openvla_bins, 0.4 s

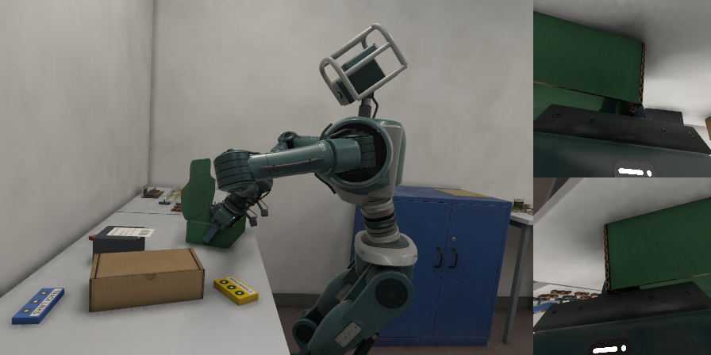R -149 180 1331, -63 76 19, -17 10 -98, 9. L -189 196 1119, -60 77 21, -18 13 -97, 17. Base. Camera 379, 8 -99 -12

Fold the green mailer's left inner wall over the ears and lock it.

128 128 128 128 128 128 18 127 131 126 128 127 130 17 128 128 128
